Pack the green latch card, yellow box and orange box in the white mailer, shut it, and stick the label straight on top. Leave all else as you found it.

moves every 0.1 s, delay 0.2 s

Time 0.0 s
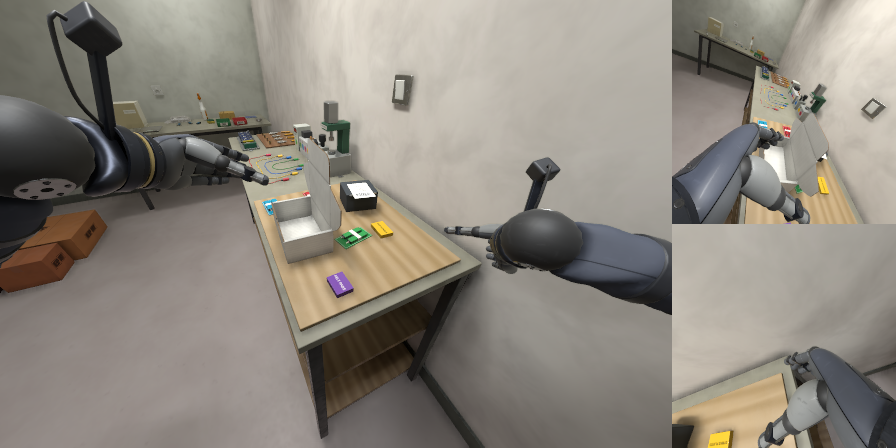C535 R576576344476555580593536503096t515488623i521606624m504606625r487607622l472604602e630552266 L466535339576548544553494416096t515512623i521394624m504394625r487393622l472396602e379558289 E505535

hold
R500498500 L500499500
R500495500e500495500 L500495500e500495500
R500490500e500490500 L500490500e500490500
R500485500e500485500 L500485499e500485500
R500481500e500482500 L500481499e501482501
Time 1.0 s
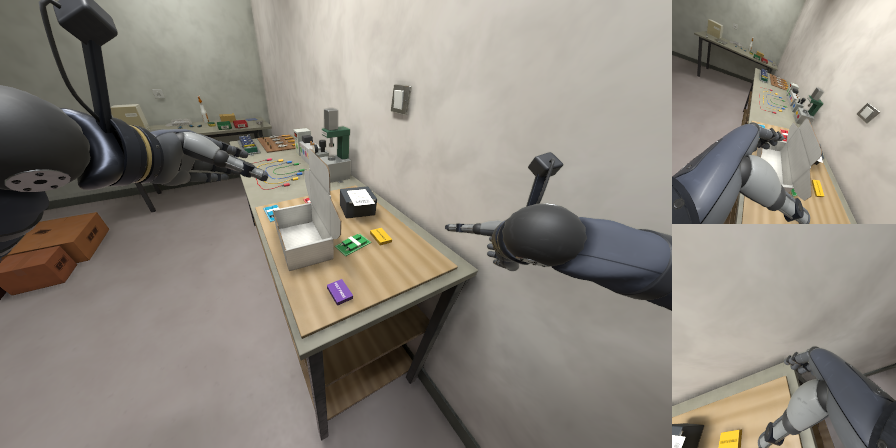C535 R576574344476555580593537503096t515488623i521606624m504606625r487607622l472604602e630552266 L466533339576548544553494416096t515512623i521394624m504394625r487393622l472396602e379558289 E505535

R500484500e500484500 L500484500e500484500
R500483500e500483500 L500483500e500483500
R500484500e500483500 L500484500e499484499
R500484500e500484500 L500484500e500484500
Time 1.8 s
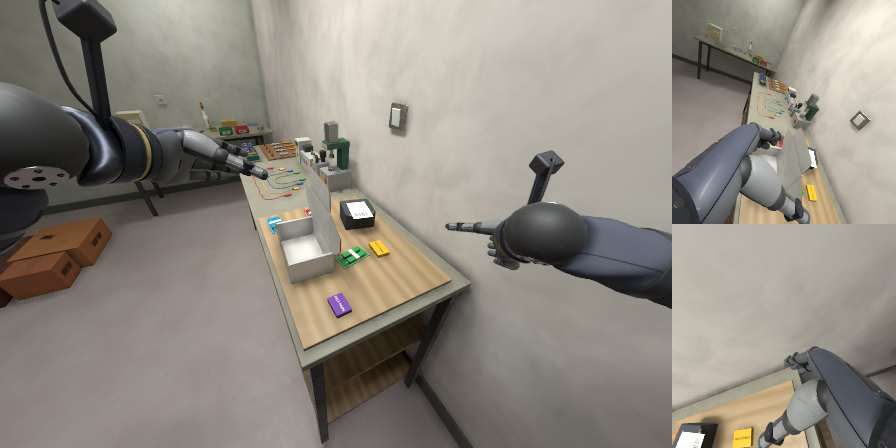C535 R576574344476555580593536503096t515488623i521606624m504606625r487607622l472604602e630552266 L466533339576548544553494416096t515512623i521394624m504394625r487393622l472396602e379558290 E505535

R500478500e500479500 L500479499e500479500
R500480500e500480500 L500480500e500481500
R500481500e500480500 L500480500e500481500
R500479500e500479500 L500479500e500479500
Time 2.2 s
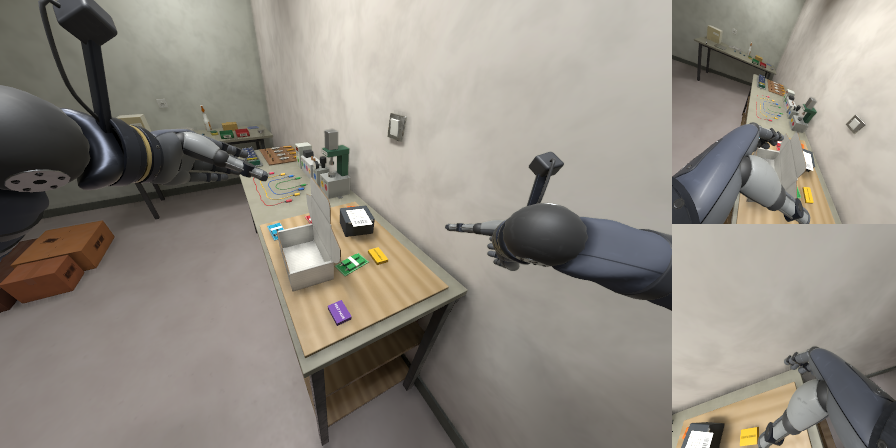C535 R576574344476555580593536503096t515488623i521606624m504606625r487607622l472604602e630552266 L466533339576548545553494416096t515512623i521394624m504394625r487393622l472396602e379558290 E505535

R500478500e500479500 L500478500e500478500
R500480500e500481500 L500480500e500480500
R500482500e500482500 L500482500e500483500
R500483500e500482500 L500483500e499483499
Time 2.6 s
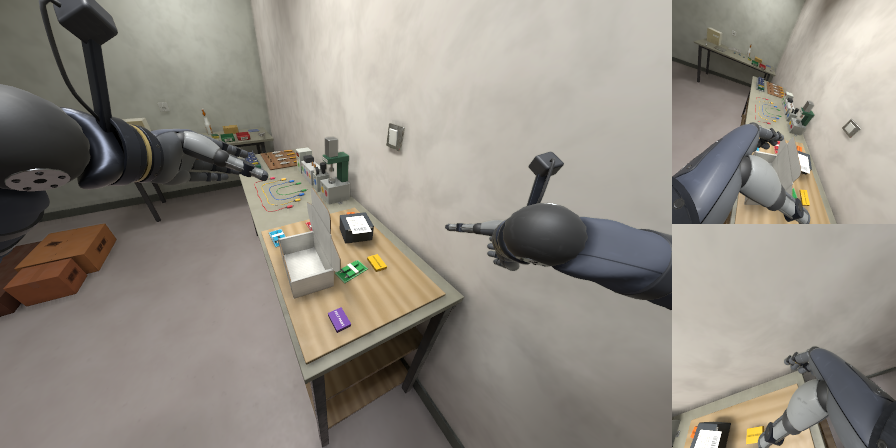C535 R576574344476555580593536503096t515488623i521606624m504606625r487607622l472604602e630552266 L466533339576548544553494416096t515512623i521394624m504394625r487393622l472396602e379558290 E505535

R500482500e500481500 L500482500e499481499
R500480500e500480500 L500480500e500480499
R500480499e500480500 L500479499e500480500
R500479499e500479500 L500479499e500479500
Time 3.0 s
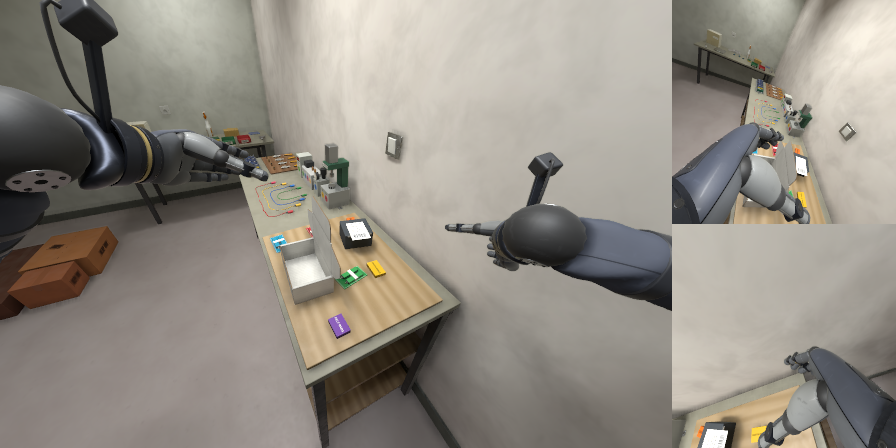C535 R576574344476555580593536503096t515488623i521606624m504606625r487607622l472604602e630552266 L466533339576548544553494416096t515512623i521394624m504394625r487393622l472396602e379558290 E505535

R500480500e500478500 L500481500e499479499
R500484500e500480500 L500484500e498481497
R500489500e500486500 L500489500e498486498
R500494500 L500494500
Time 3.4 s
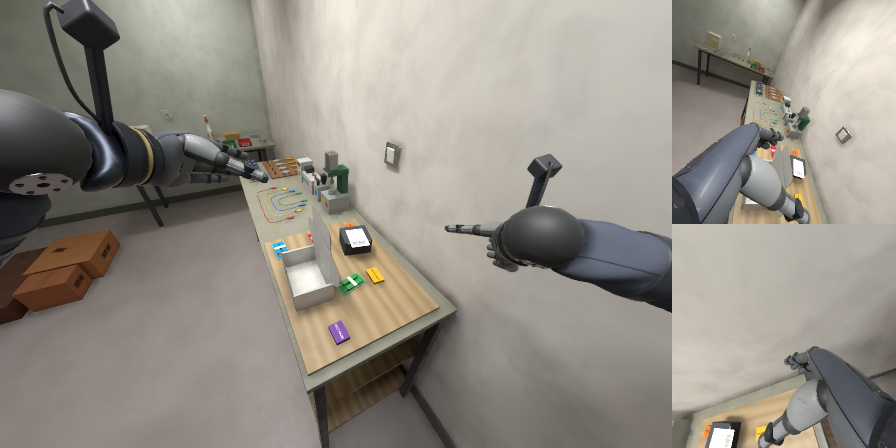C535 R576575344476555580593536503096t515488623i521606624m504606625r487607622l472604602e630553266 L466534339576548544553494416096t515512623i521394624m504394625r487393622l472396602e379559290 E505535

L500498500
hold
hold
hold
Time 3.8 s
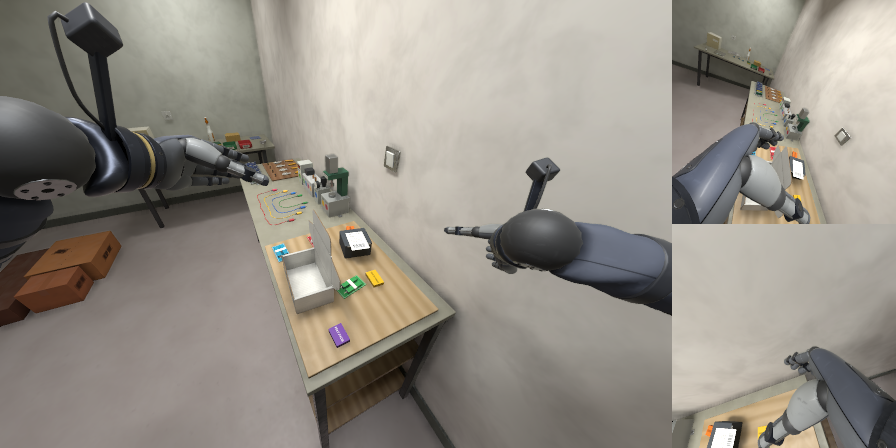C535 R576576344476555580593536503096t515488623i521606624m504606625r487607622l472604602e630552266 L466535339576548544553494416096t515512623i521394624m504394625r487393622l472396602e379558289 E505535

hold
E507500
E527502
E557504
E590506
E619508
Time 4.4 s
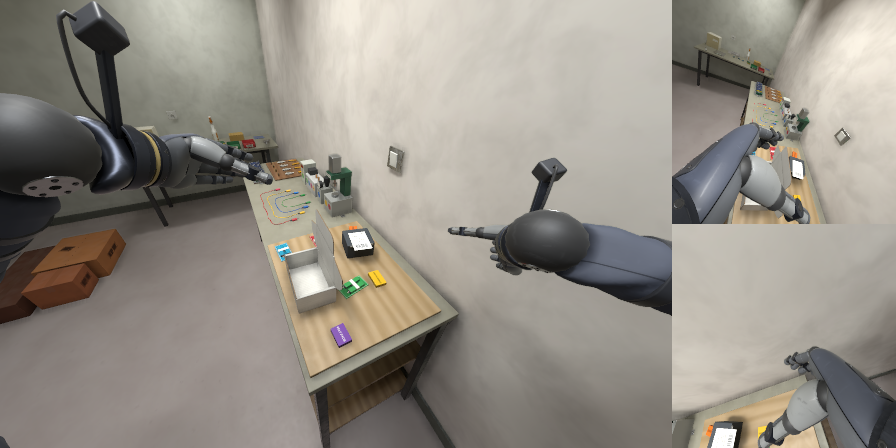C535 R579576342479555581593536500096t515488623i521606624m504606625r487607622l472604602e631552262 L470535340577548542551494414096t515512623i521394624m504394625r487393622l472396602e381558293 E507536

E641509
E651510
E651510
E639509
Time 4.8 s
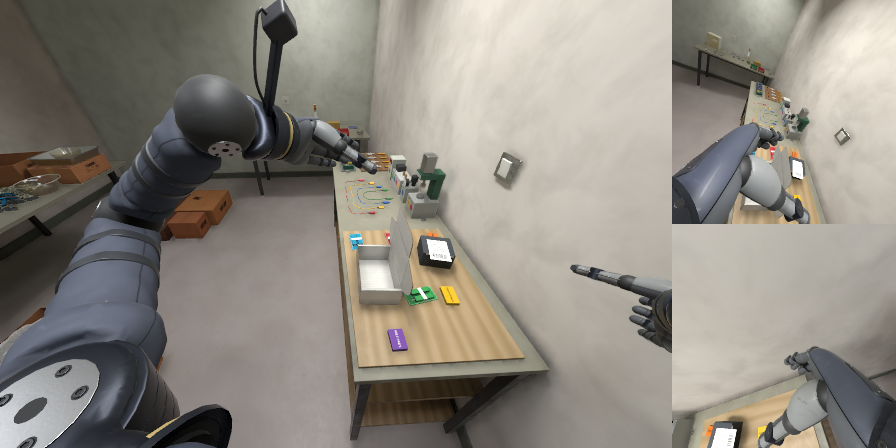C537 R620575297516555582584536460096t515488623i521606624m504606625r487607622l472604602e633551202 L521534342588548505509494401096t515512623i521394624m504394625r487393622l472396602e420557338 E532537

E616507
E585505
E550503
hold
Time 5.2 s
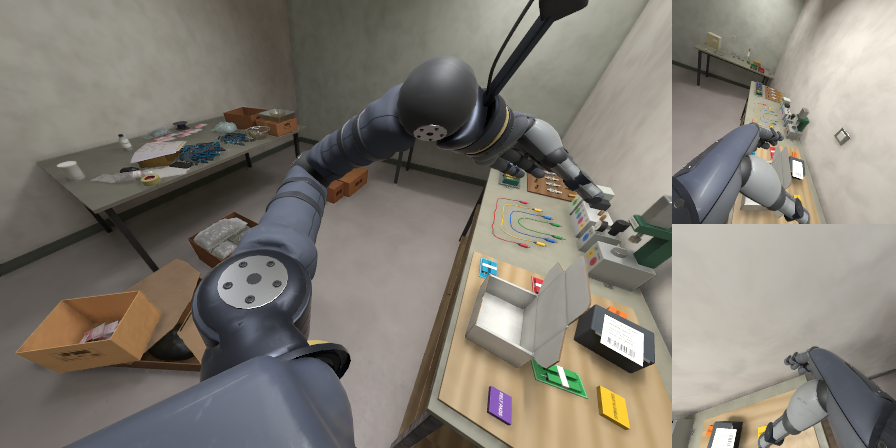C539 R637574216560555559546536419096t515488623i521606624m504606625r487607622l472604602e594550132 L582533311575548454450494414096t515512623i521394624m504394625r487393622l472396602e497556365 E567539

hold
hold
hold
hold
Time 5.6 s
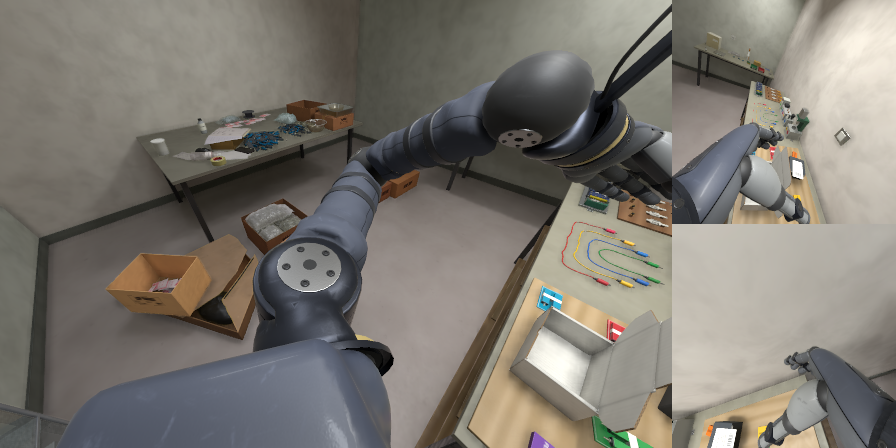C540 R633574193569555547531536412096t515488623i521606624m504606625r487607622l472604602e575550117 L595533296566548442436494423096t515512623i521394624m504394625r487393622l472396602e520556364 E577540

hold
E498500
E483502
E457505
E425509
E393512
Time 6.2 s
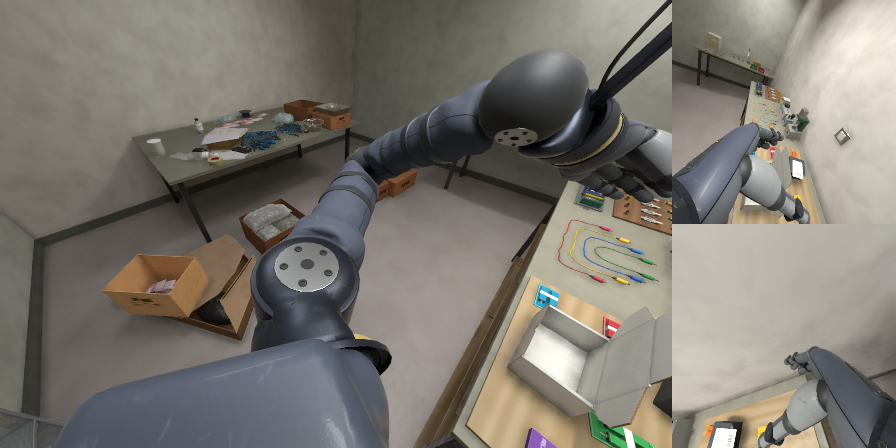C540 R634574197567555550534536413096t515488623i521606624m504606625r487607622l472604602e579550120 L593533298567548444438494421096t515512623i521394624m504394625r487393622l472396602e516556364 E575540

E368515
E351516
E344517
E348517
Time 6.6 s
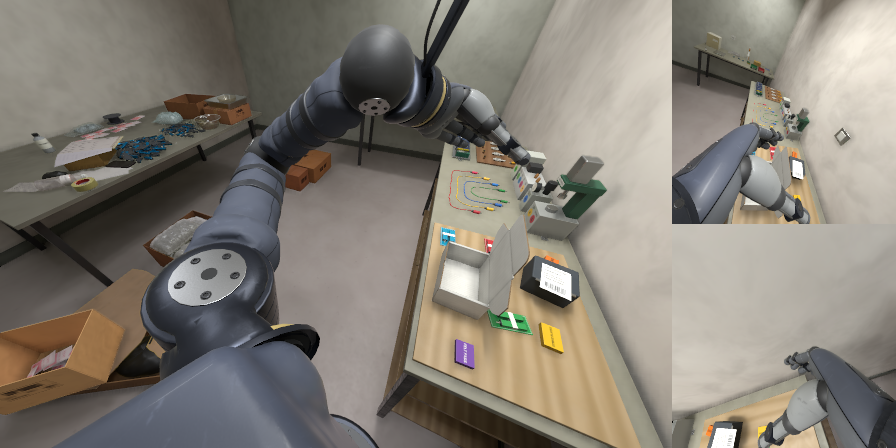C543 R635573260539555574568536437096t515488623i521606624m504606625r487607622l472604602e619549166 L553532332585548479479494402096t515512623i521394624m504394625r487393622l472396602e456555358 E550543

E362515
E385513
E417509
E451506
